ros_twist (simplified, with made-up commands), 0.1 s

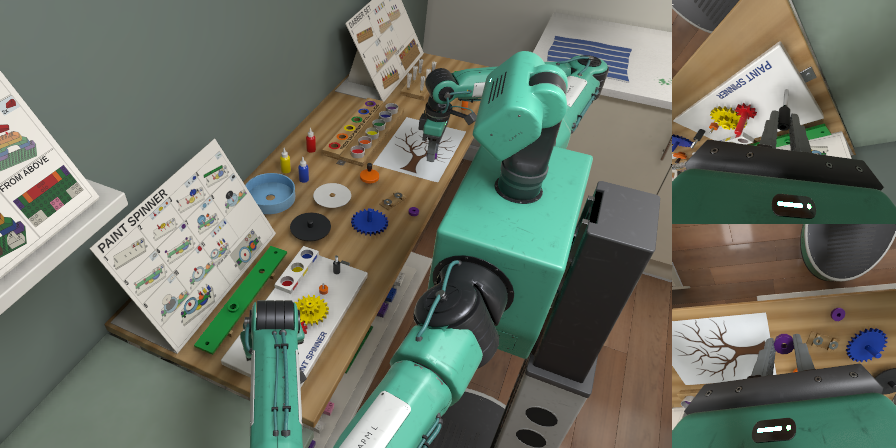R 325 -453 125, 0 1 -100, -9 100 1, 27. L 414 280 92, 28 -27 -92, 68 73 0, 17. Base. Camera 5 812 1050, 32 -66 -68, -90 -44 0

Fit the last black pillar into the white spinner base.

right_twist: {linear: {x: 0.000, y: 0.000, z: 0.000}, angular: {x: 0.00, y: 0.00, z: 0.00}}
right_gripper: {position: 0.000}
left_twist: {linear: {x: 0.001, y: -0.001, z: -0.100}, angular: {x: 0.00, y: 0.00, z: 0.00}}
left_gripper: {position: 0.000}
cmd_vel: {linear: {x: 0.000, y: 0.000}, angular: {z: 0.00}}
